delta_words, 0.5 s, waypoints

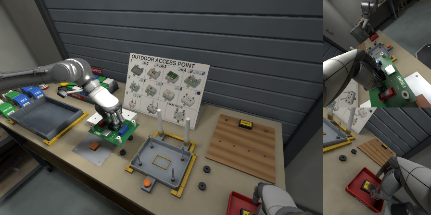R 231 511 147, 0 100 1, 37 -1 93, 28, tips 14 20 134, 17 82 136, 7 47 80, -11 44 71. L -217 440 436, 0 100 0, -89 0 46, 25, tips 15 -29 135, 26 -70 135, 7 -70 135, -11 -47 60. Base. Camera 573, -4 64 77, 100 6 0

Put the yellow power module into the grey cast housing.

R right 54 up 13 away 153 cw 3t500500500i500500500m500500500r500500500 L up 1 close 15t498479493i498511496m499511495r500500500 B500500500
